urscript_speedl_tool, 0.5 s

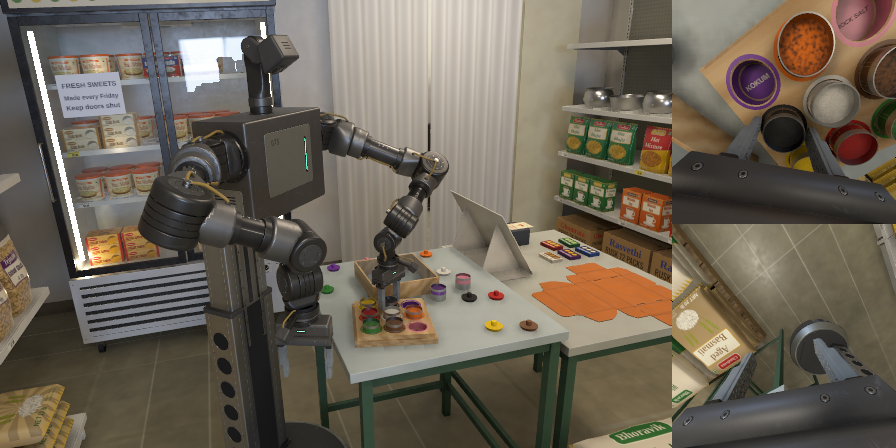R -92 610 883, 0 100 0, -99 0 13, 80. L 130 739 1423, 0 100 0, -70 0 -71, 61. Camera 786, -2 31 95, 100 5 0

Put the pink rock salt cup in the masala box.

speedl(in_tool([0.000, 0.000, 0.000, 0.00, 0.00, 0.00]), a=5) # right
rq_move(69) # right
speedl(in_tool([0.029, -0.114, -0.077, 0.00, 0.00, 0.00]), a=5) # left
rq_move(100) # left
